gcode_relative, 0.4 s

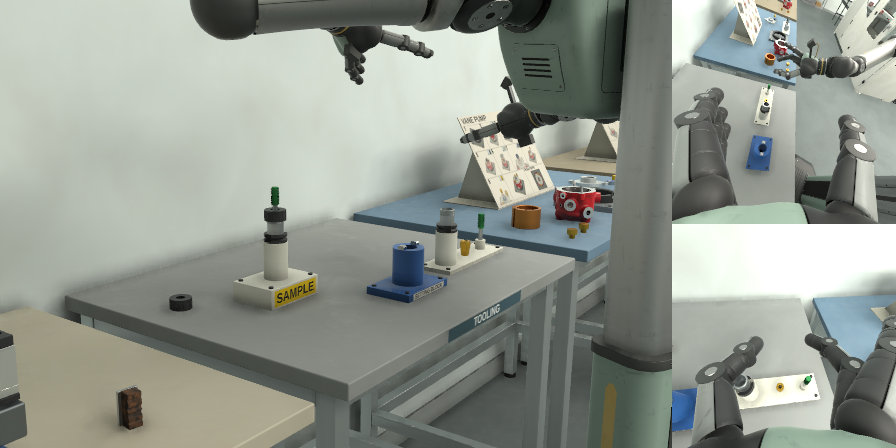R 573 -186 1148, 89 26 -37, 32 -94 10, 48, tips 0 -34 145, 23 103 129, 0 32 146, -23 103 129. L 450 128 1320, 28 -84 -46, -88 -41 22, 126, tips 0 76 145, 23 -74 147, 0 -74 147, -23 -74 147. Base. Camera -870 998 1369, 85 -48 -22, -50 -87 0

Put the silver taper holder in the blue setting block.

T1 G91 G1 X-32.5 Y45.3 Z-71.1 A2.3 B10.9 C-8.3 S48.1
T2 G91 G1 X0.1 Y0.8 Z-0.1
